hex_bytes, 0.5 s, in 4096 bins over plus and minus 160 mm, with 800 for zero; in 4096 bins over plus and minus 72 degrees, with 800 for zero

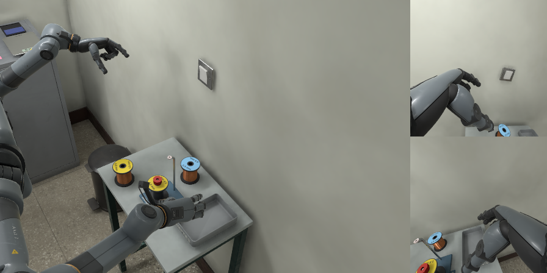R -26 930 736, -6 69 72, 100 -1 10, 96, tips 17 -13 122, 29 106 123, 6 107 125, -18 107 121. L -286 736 1198, 67 60 -43, -66 22 -72, 55, tips 17 2 124, 28 -95 126, 6 -44 74, -13 -40 66. Camera 1184, 3 67 74, 100 -5 0

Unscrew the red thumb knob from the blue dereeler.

800800800800800800000800800800800800800800800800800800800756A1ED7A73C75780E7A08027C17FF7F98538078007F47F97FE80680F
